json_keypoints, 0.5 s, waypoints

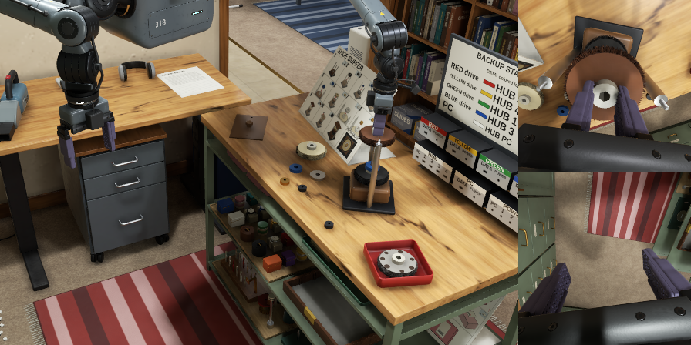R 300 -463 394, 0 0 -100, 0 100 0, 94. L 560 344 248, -1 0 -100, 56 -83 0, 29. Base. Camera 1340 -1090 1099, -55 64 -54, 74 67 3
{"right": {"points": [299.7, -463.0, 514.2, 299.7, -520.0, 394.2, 299.6, -406.0, 394.2]}, "left": {"points": [560.6, 344.6, 367.5, 573.7, 324.0, 247.5, 546.1, 364.9, 247.6]}, "base": [0.0, 0.0, 0.000]}

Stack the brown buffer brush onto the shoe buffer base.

{"left": {"points": [561.0, 344.6, 299.3, 566.2, 336.0, 179.3, 554.9, 352.7, 179.4]}, "base": [0.1, 0.1, 0.000]}
